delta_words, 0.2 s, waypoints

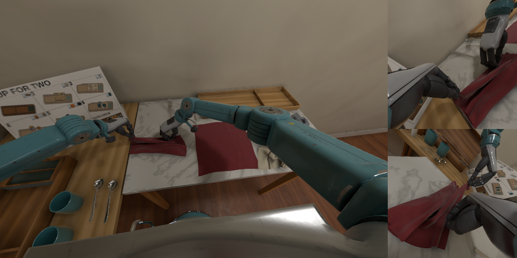R -119 547 365, -5 100 0, -99 -5 -13, 0, tips 16 42 123, 21 56 124, 4 58 124. L -288 487 338, 17 98 3, -12 5 -99, 0, tips 12 -42 125, 21 -49 125, 9 -54 127. Base. Camera 1402, 0 79 61, 100 0 0

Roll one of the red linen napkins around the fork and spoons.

R up 1 open 3t500498501i500500501m500500500 Lt508459480i497523488m495515492 B500500500
